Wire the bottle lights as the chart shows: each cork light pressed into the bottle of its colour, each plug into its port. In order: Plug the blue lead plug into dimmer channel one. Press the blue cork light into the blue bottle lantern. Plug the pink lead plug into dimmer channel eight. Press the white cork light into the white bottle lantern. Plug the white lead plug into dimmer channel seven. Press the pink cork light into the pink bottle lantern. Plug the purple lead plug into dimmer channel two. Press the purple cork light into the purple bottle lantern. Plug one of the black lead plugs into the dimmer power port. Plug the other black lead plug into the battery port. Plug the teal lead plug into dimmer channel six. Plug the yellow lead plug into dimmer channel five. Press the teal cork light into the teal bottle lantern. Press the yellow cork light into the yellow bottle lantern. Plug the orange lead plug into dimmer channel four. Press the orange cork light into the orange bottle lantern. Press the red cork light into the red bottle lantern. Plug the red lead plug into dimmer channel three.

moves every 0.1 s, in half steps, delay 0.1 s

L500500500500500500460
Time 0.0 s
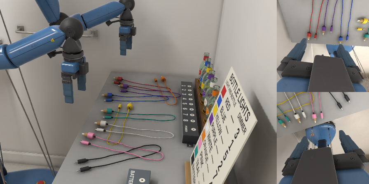C526 R455618490500600500476500403094e379585487 L494618617500600500476500403094e419580599

R494500487500500498500 L485508495500498502460
R486498466499500492500 L463518484501496506460
R476500445499500492500 L441530474502492510500
R468502433499500496500 L425536468502490510460
R464504425 L416542464502490512467
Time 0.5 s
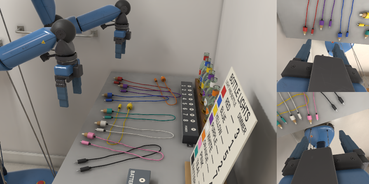C526 R450619479504600499476501403094e372586485 L483625612494600501481500402053e410584596

R464508425 L416544464502490512500
R467512431499500504500 L419544466502490512500
R470512436499500508500 L419544466502490514500
R472512446501500508500 L417544466501490516500
R479510459 L416542464501490516500
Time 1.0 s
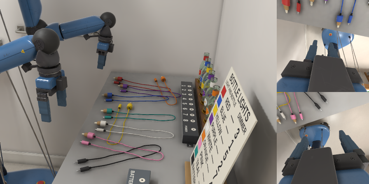C526 R441622461501600501476501403094e368587484 L459637602481598502491500400034e391587592

R488506476 L421540465501490516500
R494502489 L425536468499490516500
R500500498 L439530474498492514500
L454524480500494510500
L474516488499496506500
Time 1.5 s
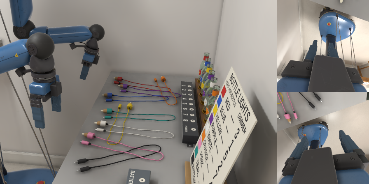C526 R439622457500600500476500403094e367587483 L441646594469595500499500400034e380587591

L489506496
hold
L500498500
hold
B502499501
B507497503
B514494505
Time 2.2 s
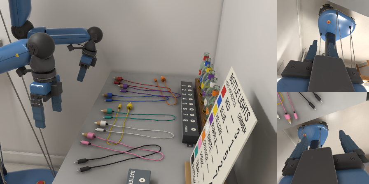C526 R440622457500600500476500403094e369587483 L440647594468595500500500400034e380587590

B520490508
B526488511
B530486512
B534484513
B536483515
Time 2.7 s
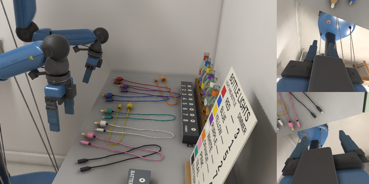C526 R455622451500600500480500402094e384587473 L450647587467595498504500400034e391587581

B536484515
B535484515
B534484514
B531486513
B527488511
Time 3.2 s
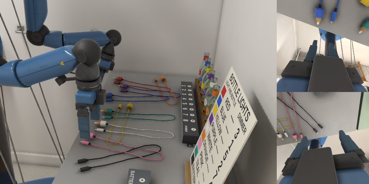C526 R477623444500600500485500401094e405587462 L464647580468595497509500400034e405587570

B521490509
B515493506
B508496503
hold
hold
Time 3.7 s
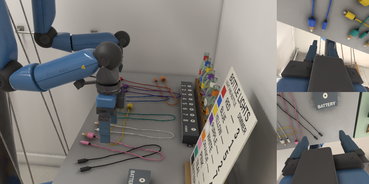C526 R487623441500600500488500401094e412587458 L471647576467594496512500401034e411587566

hold
hold
hold
L508516502501502510494
L514532503499504518500
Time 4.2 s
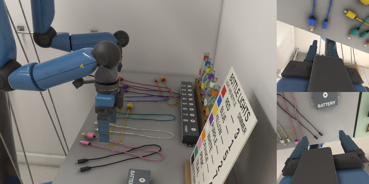C526 R487622441500600500488500401094e412587458 L471647576467594496512500401034e413587567

L520544505497504524500
L522550507498506528500
L518554505497506524500
L512554501499502518500
L504540500499500510500
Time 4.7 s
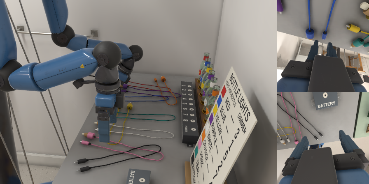C526 R487622441500600500488500401094e412587458 L476661578446584496507500400028e434585570

L498522500500500504500
L496510500
hold
hold
hold
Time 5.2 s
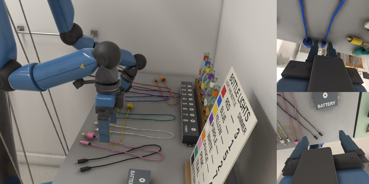C526 R487622441500600500488500401094e412587458 L476666578443582496507500400028e437585570

L500502500
L500504500
hold
hold
L500502500
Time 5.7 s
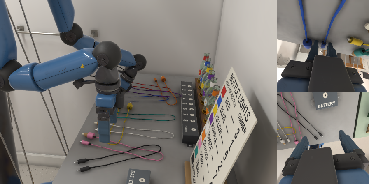C526 R487622441500600500488500401094e412587458 L476666578443582496507500400028e437585570

L500504500
hold
hold
L500504500500500500472
hold
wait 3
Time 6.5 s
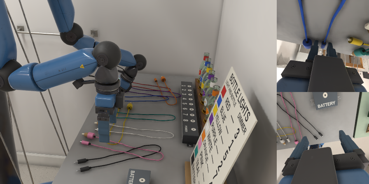C526 R487622441500600500488500401094e412587458 L476666577442582496507500400020e438585570

hold
hold
hold
hold
hold
L506476506502502494500
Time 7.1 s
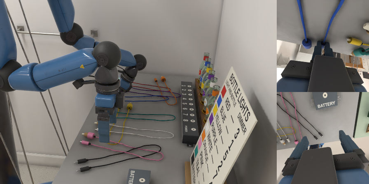C526 R487622441500600500488500401094e412587458 L476666577443582496507500400013e438585570

L517446509501502486500
L529430512501502476500
L539424516502502470500
L555426523502502470500
L572434528502502470500
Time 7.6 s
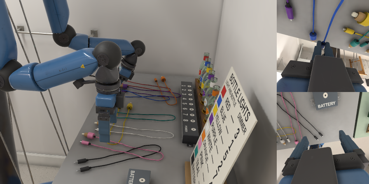C526 R487622441500600500488500401094e412587458 L484650581460592498505500400013e429586569

L584450534502500468500
L592464537502500466500
L592472537502500464500
L590474535502500462500
L588474535502500462500
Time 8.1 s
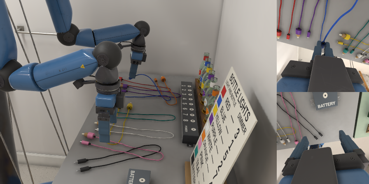C526 R487622441500600500488500401094e412587458 L508639590491600500505500400013e436585572

L590474537502500462500
L590474535502500462500
L590474535502500462500
L590474535502500464500
L588472535502500464500
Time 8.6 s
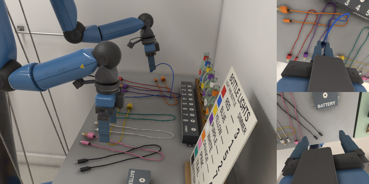C526 R487622441500600500488500401094e412587458 L532632600526597501505500400013e442583576

L582472534502500464500
L574474530502500468500
L557480523503500474500
L543486516501500482500
L522494507499500490500
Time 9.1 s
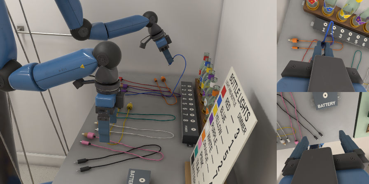C526 R487622441500600500488500401094e412587458 L552625608552586503505500400013e448581579

L506498502
hold
L498498500
hold
hold
